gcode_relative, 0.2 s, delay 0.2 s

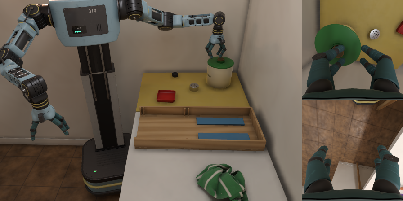R 552 -194 220, 0 0 -100, 0 100 0, 112, tips 19 -66 131, 19 66 131, -19 66 131, -19 -66 131. L 42 719 219, 0 -1 -100, 1 -100 1, 37, tips 19 27 131, 19 -27 131, -19 -26 131, -19 27 131. Base. Camera 1435 85 928, -81 13 -57, 19 98 -4

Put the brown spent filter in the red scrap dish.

T2 G91 G1 X-3.3 Y10.7 Z-3.3 A0.0 B0.0 C0.0 S37.8
